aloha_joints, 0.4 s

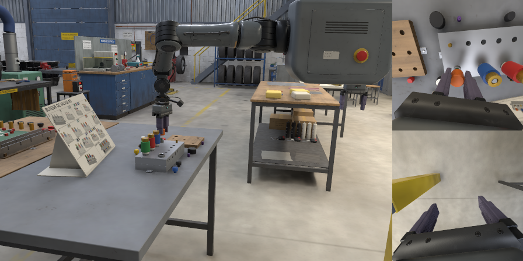R joints 101 44 -115 93 -72 7 139, 518 -289 205, 0 0 -100, 0 100 0, 94. L joints 80 96 -106 90 -64 1 149, 279 647 113, 0 -1 -100, -90 43 0, 31. Torso joints 530. Base. Camera -1269 420 485, 97 5 -23, 5 -100 2
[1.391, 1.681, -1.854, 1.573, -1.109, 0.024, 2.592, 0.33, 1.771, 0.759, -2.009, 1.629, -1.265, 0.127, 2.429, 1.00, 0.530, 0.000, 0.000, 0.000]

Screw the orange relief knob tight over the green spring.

[1.376, 1.670, -1.870, 1.564, -1.076, 0.028, 2.595, 0.22, 1.771, 0.760, -2.009, 1.629, -1.264, 0.128, 2.428, 1.00, 0.530, 0.000, 0.000, 0.000]
